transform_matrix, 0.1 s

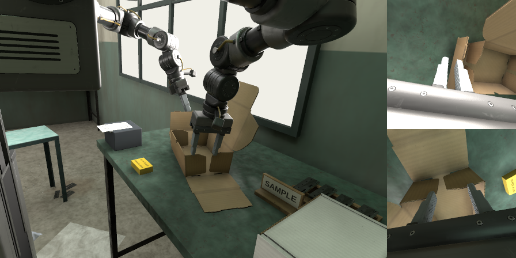R 423 -28 87, -5 17 -98, -98 18 9, 60. L 507 281 136, 28 -30 -91, -17 -95 26, 14. Base. Camera 95 -570 372, 44 84 -33, 89 -45 6
right matrix: -0.196 -0.979 -0.054 0.423 -0.968 0.184 0.173 -0.028 -0.159 0.086 -0.983 0.087; gripper: 0.060
left matrix: 0.944 -0.174 0.279 0.507 -0.088 -0.951 -0.297 0.281 0.317 0.256 -0.913 0.136; gripper: 0.014
base: 0.000 0.000 0.000

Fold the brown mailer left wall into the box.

right matrix: -0.198 -0.979 -0.052 0.421 -0.968 0.186 0.170 -0.029 -0.157 0.084 -0.984 0.077; gripper: 0.061
left matrix: 0.945 -0.174 0.277 0.508 -0.088 -0.951 -0.298 0.280 0.315 0.257 -0.914 0.135
